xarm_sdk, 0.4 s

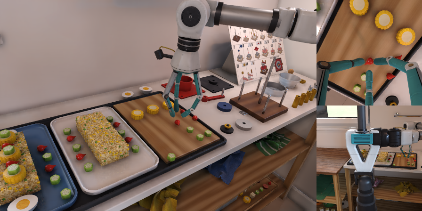R 523 -329 63, 0 1 -100, -6 -100 -1, 23, tips 0 -18 199, 15 9 200, -15 9 200. Camera 112 162 458, 61 -60 -51, -66 -75 9
arm.set_servo_cartesian([523.2, -329.2, 63.3, -179.7, 0.0, -3.7])
arm.set_gripper_position(112)
arm.move_thumb(0.0, -18.3, 199.3)
arm.move_index(15.3, 9.1, 199.5)
arm.move_middle(-15.4, 8.8, 199.6)

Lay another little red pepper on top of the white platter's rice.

arm.set_servo_cartesian([523.0, -332.0, 55.1, -179.9, 0.2, -3.7])
arm.set_gripper_position(116)
arm.move_thumb(0.0, -19.3, 199.2)
arm.move_index(16.8, 9.6, 199.5)
arm.move_middle(-16.5, 9.3, 199.6)
